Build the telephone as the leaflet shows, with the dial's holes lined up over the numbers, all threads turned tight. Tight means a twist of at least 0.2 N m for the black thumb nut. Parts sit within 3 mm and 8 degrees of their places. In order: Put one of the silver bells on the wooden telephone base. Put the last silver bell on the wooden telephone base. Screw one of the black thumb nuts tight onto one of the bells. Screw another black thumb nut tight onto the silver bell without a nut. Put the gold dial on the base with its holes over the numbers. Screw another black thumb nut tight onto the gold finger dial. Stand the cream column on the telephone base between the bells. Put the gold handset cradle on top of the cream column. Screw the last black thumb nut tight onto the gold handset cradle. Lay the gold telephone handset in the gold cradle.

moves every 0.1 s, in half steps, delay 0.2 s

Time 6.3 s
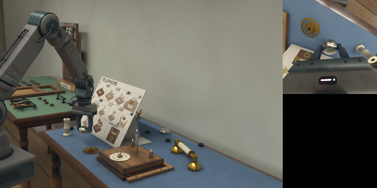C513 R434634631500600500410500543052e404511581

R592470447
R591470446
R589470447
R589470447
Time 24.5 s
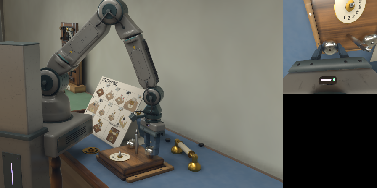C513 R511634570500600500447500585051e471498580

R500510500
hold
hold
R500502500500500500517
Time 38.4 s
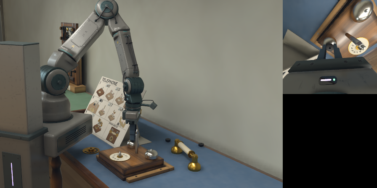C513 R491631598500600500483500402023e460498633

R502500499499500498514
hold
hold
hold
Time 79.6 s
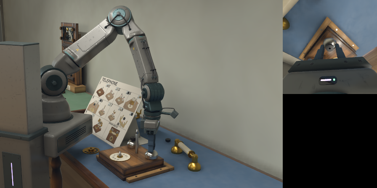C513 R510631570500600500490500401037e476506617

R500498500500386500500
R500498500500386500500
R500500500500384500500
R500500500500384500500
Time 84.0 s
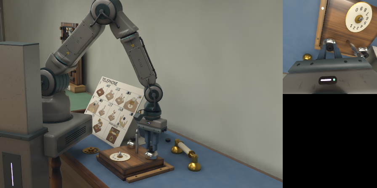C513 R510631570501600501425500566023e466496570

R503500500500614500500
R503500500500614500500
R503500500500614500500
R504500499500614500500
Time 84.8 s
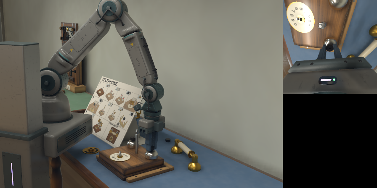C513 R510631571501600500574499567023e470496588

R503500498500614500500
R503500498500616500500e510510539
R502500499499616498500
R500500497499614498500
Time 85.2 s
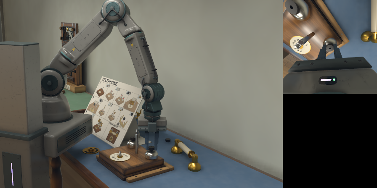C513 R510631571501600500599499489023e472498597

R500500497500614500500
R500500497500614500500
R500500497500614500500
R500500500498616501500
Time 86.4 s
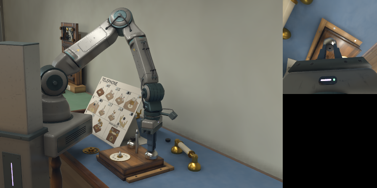C513 R510631570500600500462500408023e477508619

hold
hold
R498500501500494500500
R500500500500470500500
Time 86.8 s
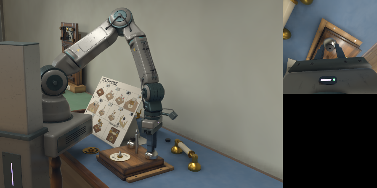C513 R510631570500600500462500408037e477508620

R500500500500442500500
R500500497500414500500
R499500498500396500500
R500498500500388500500e489472449
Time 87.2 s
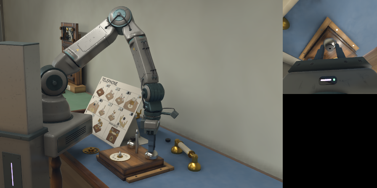C513 R510631570500600500490500401037e477507617

R500498500500384500500
R500500500500384500500
R500500500500386500500
R501498502500386500500
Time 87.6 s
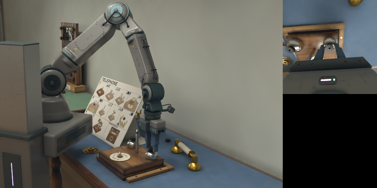C513 R510631570501600500566499425037e475501608

R500500500500386500500
R498500501500384500500
R498500501500384500500
R500500500500386500500
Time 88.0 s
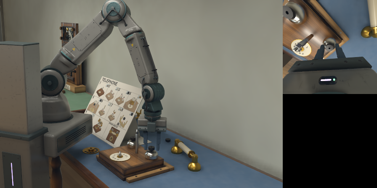C513 R511631570501600500600499499037e472498598

R500500500500386500500
R500500500500386500500
R500498500500386500500
R500498500500386500500
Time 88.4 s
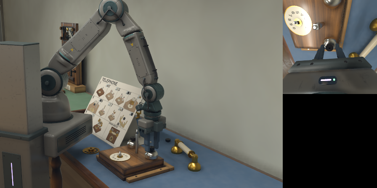C513 R511631571502600500567499574037e470496589

R500500500500386500500
R500500500500386500500
R500500500500386500500e489502454
R500500500500386500500
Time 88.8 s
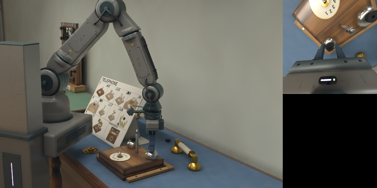C513 R511631571501600501489500599037e468496581

R500500500500386500500
R498500501500386500500
R498500501500386500500
R499500498500386500500
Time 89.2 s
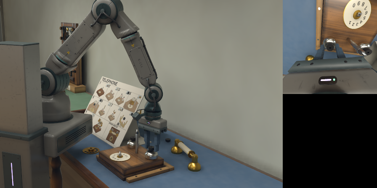C513 R511631571501600501419500558037e466496572

R500500500500386500500
R500500500500386500500
R500500500500386500500
R500500500500386500500
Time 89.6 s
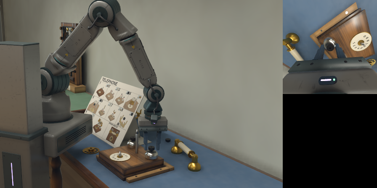C513 R511631571500600500402500479037e464498563

R500500500500390500500
R500500500500412497500
R498500501502440499476
R498500501500470500500
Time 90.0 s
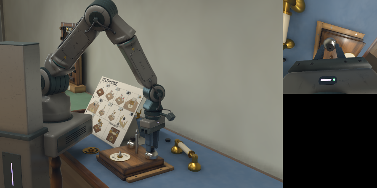C513 R511630570500600500448500415037e462500555

R500500500500490500500
hold
R500500500500506500500
R500500500500530500500e502498506
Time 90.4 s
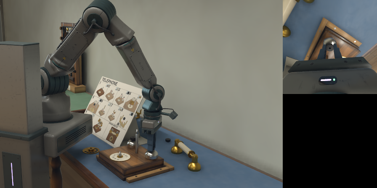C513 R511630570501600500466500406023e461501552

R500500500500558500500
R500500500500586500500
R500500500500604500500
R500500500500612500500
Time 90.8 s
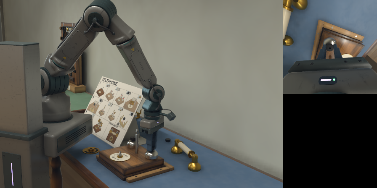C513 R511630570501600500441501420023e462501553

R501500502500616500500
R501502502500616500500
R501502502500614500500
R501502502500614500500
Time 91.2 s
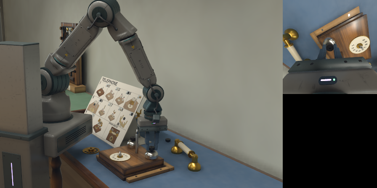C513 R511631570501600500401501489023e464498562

R501502502500614500500
R503502500500614500500
R503502500500614500500
R503502500500616500500
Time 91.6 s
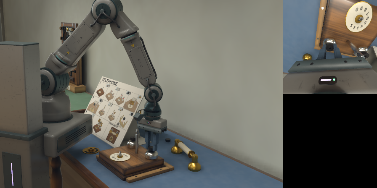C513 R511631570501600500425500566023e466496571

R503502500500616500500
R503502500500614500500
R503502500500614500500
R502502499502614499500
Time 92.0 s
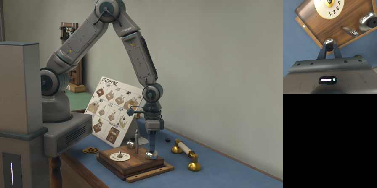C513 R510631571501600500500500600023e468496580

R502502499502614499500e507504531
R502502499500616500500
R502502499500616500500
R502502499500614500500
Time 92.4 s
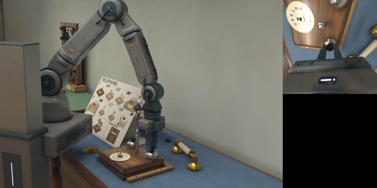C513 R510631571501600500574499567023e470496588

R502502499500614500500
R502502499500614500500e509510537
R502502499500614500500
R502502499499616498500
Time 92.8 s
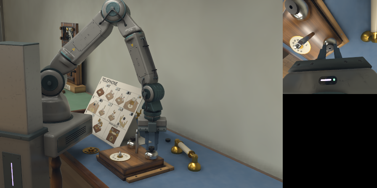C513 R510631571501600500599499489023e472498598

R502502499499616498500
R502502499500614500500
R502502499500614500500
R502502499500614500500
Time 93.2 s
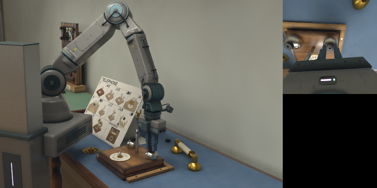C513 R510631571500600500558500419023e474501606

R500502500500610500500
R500502500500588500500
R500502500500562500500
R500502500498532501500
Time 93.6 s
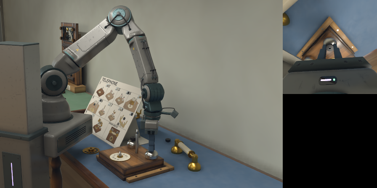C513 R510631570500600500482500402023e476506616

hold
hold
hold
R500502500500500500514
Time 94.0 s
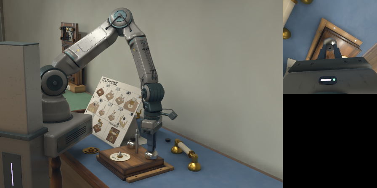C513 R510631570500600500462500408023e477508619

hold
hold
R500500500
R500498500498484501500
R500500500500456500500
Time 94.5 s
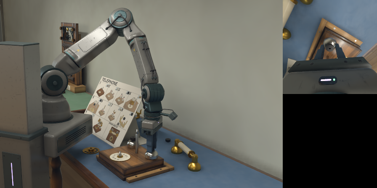C513 R510632570500600500462500408037e477508619

R500500500500426500500
R499500498500404500500
R500498500500390500500
R499500498500386500500
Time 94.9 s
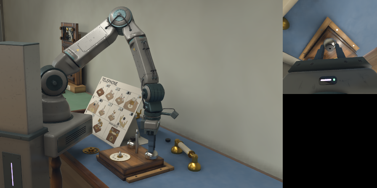C513 R510632570500600500490500400037e477506617

R499500498500384500500e489476446
R500500500500384500500
R500498500500386500500
R501500502500386500500
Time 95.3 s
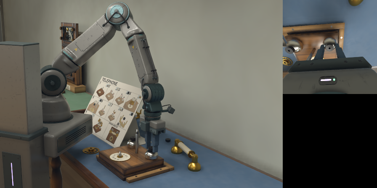C513 R510631570501600500566499425037e475501607

R501500502500386500500
R500500500500386500500
R500500500500386500500
R500498500500384500500
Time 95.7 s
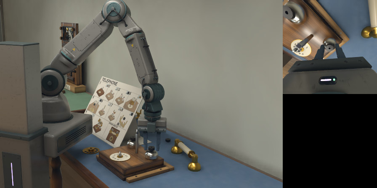C513 R511631571501600500600499499037e472498597

R500498500500384500500
R498500501500386500500
R498500501500386500500
R500500500500386500500
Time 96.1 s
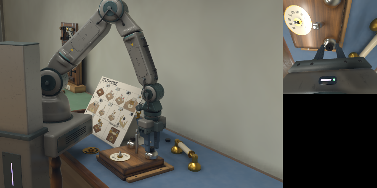C513 R511631571502600500567499574037e470496588

R500500500500386500500
R500500500500386500500
R500500500500386500500
R500500500500386500500
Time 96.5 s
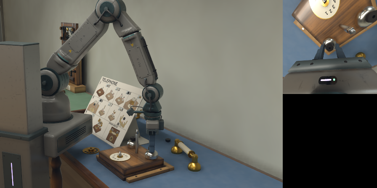C513 R511631571502600501489500599037e468496580

R500500500500386500500e491504455
R499500498498386501500
R499500498500386500500
R498500501500386500500
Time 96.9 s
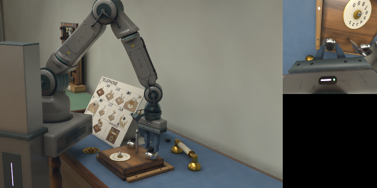C513 R511631571501600501419500558037e466496571

R500500500500386500500
R500500500500386500500
R500500500500386500500
R498500501500386500500
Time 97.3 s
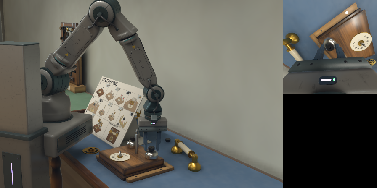C513 R511631571500600500402500478037e464498563

R498500501500400500500e487516458
R500500500502426499500
R500500500502456499476
R500500500500480500500
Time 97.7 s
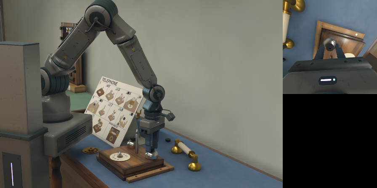C513 R511631571500600499448500415037e462501554

hold
hold
R500500500500518500500
R500500500500544500500
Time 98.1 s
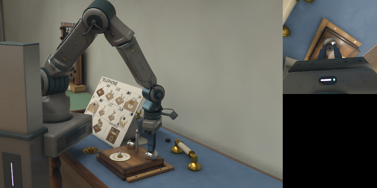C513 R511631570501600500467500406023e461502551

R500502500500574500500
R500502500500600500500
R500502500500614500500
R501502502500618500500
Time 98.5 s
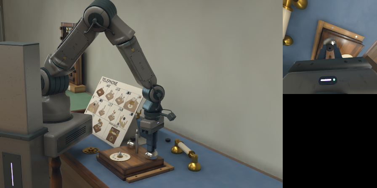C513 R511631570501600500440501420023e462500554

R501502502500620500500
R501502502500620500500
R501502502500620500500
R501502502500618500500
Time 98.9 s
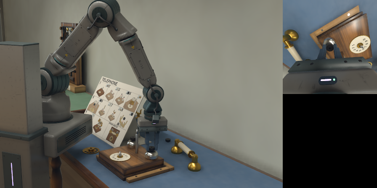C513 R511631570501600500400501492023e464498564

R501502502500618500500
R503502500500620500500
R503502500500620500500
R503502500500618500500
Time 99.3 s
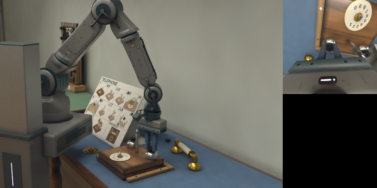C513 R510631570501600500429500571023e467496573

R503502500500618500500
R503502500502620499500
R503502500502620499500e510502532
R503502498500620500500
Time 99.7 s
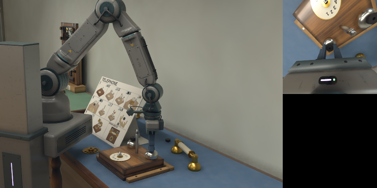C513 R510631571501600500508500600023e469496582

R503502498500618500500
R503502498502618499500
R503502498500620500500
R503502498500620500500
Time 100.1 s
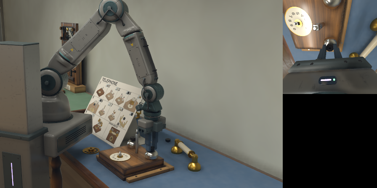C513 R510631571501600500582499558023e471497590

R502502499499620498500
R502502499499618498500
R500502497499618498500
R500502497500620500500e511518544
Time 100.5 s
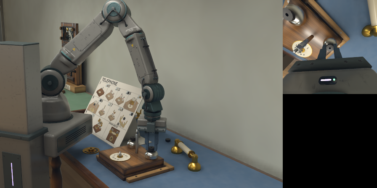C513 R510631571501600500597499474023e473499600

R502502499500620500500
R500502500500620500500
R500502500498606501500
R500502500498582501500
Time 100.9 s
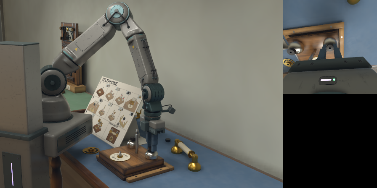C513 R510631571500600500544500410023e475503610

R500502500500552500500
hold
R498502501500508500500
hold
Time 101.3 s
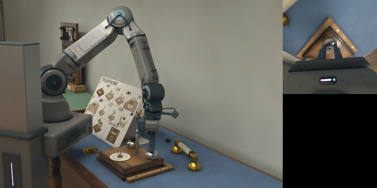C513 R511631571500600500487500401025e477506617

hold
R498502501500526500500
R498502501500548500500
R498502501500538500500
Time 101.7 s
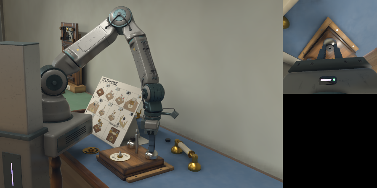C513 R511631570500600500484500401025e477507617

hold
hold
R500502500500500500516
hold
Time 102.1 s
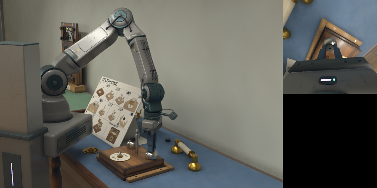C513 R510632570500600500462500407024e477508619

R500500500
hold
hold
hold
R500492500
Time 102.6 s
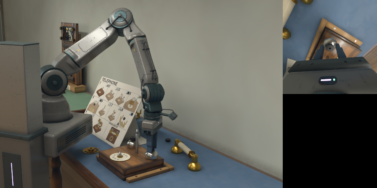C513 R510632571500600500462500407040e477508619

R500480500
R500466500
R500456500
R500460500
R498474501
